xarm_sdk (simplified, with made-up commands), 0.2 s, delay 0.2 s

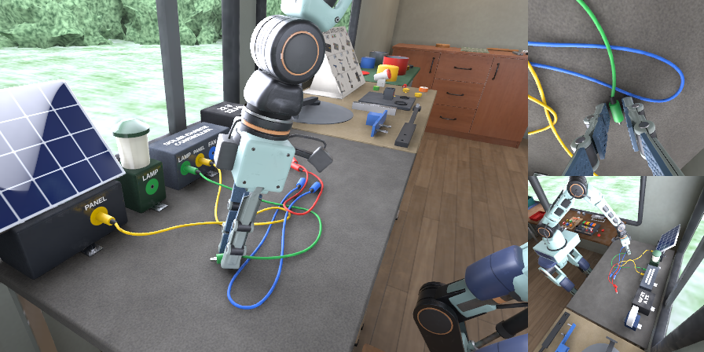R 477 295 25, 17 16 -97, -67 74 0, 21. Base. Camera 261 608 338, 42 -79 -46, -87 -48 3
arm.set_servo_cartesian([477.1, 295.2, 24.8, 180.0, 13.6, -137.8])
arm.set_gripper_position(132)
base.move(0.0, 0.0, 0.0)

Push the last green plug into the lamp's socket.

arm.set_servo_cartesian([477.0, 295.2, 25.1, 180.0, 13.6, -137.8])
arm.set_gripper_position(65)
